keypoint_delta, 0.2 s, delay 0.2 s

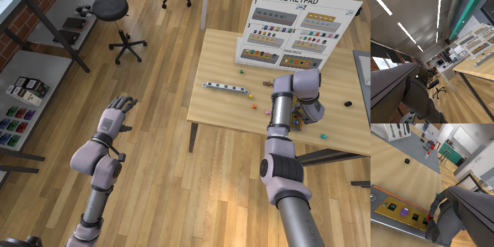R 499 639 282, 0 100 0, 86 0 -50, 4, tips 15 30 109, 21 54 111, 5 45 63, -12 42 56, -28 39 51. L -212 575 260, 22 77 59, -20 63 -75, 96, tips 15 12 123, 26 -105 124, 5 -106 125, -16 -106 122, -40 -102 103. Base. Camera 683, 0 93 36, 100 0 0

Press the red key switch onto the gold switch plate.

R500510500504499498497499503t501510496i499490493m500500500r500500500l500500500 L500500500t500500500i500500500m500500500 B500500500
